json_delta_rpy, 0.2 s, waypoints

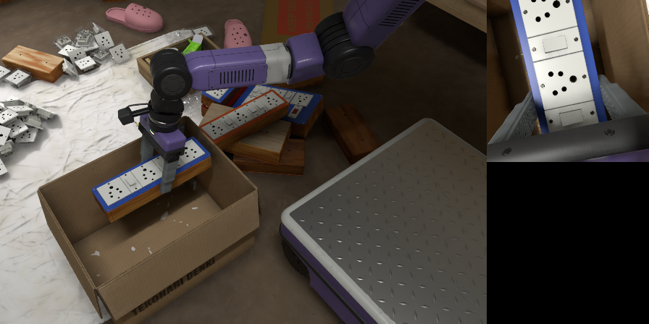R 608 421 211, 0 28 -96, 100 0 0, 76. Camera -4 648 1006, 51 -39 -77, -60 -80 1

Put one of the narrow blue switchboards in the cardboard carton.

{"arm": {"position": {"x": 0.8, "y": -1.2, "z": -49.4}, "rotation": {"roll": 0.2, "pitch": -0.2, "yaw": -0.1}, "grip": 0.60}}
